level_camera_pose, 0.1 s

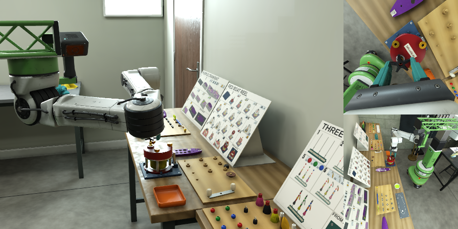R -84 418 1180, 0 100 0, 98 0 -20, 51. Base. Camera 564, 0 27 96, 100 1 0
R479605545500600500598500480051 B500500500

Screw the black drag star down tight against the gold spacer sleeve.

R479606545500600500598500480041
